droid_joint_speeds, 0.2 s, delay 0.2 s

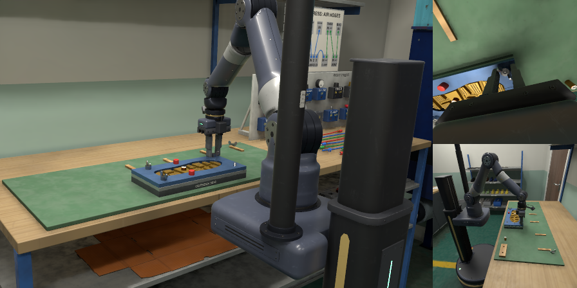R joints 15 42 88 0 50 -16, 506 -116 66, 0 0 -100, 3 -100 0, 27. Torso joints 522. Base. Camera -616 796 457, 75 -62 -24, -63 -78 4

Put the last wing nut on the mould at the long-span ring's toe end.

[0.00, -0.11, -0.04, 0.00, 0.15, 0.00, 0.70, 0.000, 0.000, 0.000, 0.00]
